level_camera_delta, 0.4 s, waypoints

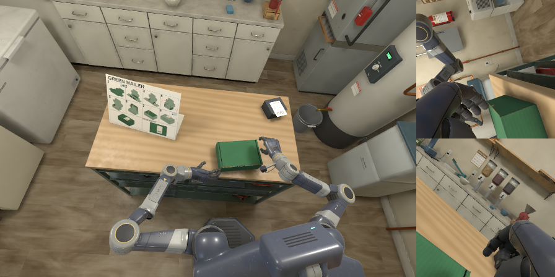R 376 948 456, -12 87 49, -19 -50 84, 25, tips 15 20 125, 15 77 126, 6 43 75, -10 40 66, -21 40 60. L 98 980 323, 56 46 69, -78 0 63, 70, tips 15 -4 125, 21 -89 125, 4 -89 125, -12 -89 122, -27 -92 108. Base. Camera 1972, 8 89 45, 100 -9 0

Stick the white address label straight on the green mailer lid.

R576504564520497504489t500508498i500489498m500500498r500500499l501500500 L500500500500500500501t501500500i500501500m500500500r500501500l500500500 B500500500
